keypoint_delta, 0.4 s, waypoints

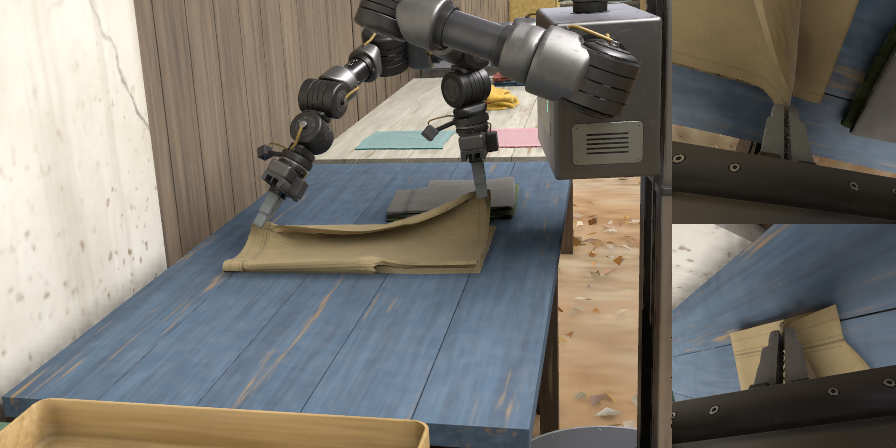R -188 521 1880, -55 77 -32, 24 52 82, 4. L 254 484 1863, 11 99 -5, 22 2 97, 3. Base. Camera 580, -2 27 96, 100 7 0

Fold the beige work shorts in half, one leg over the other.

R502520512501498496499494488 L508545523495501498493499490 B500500500
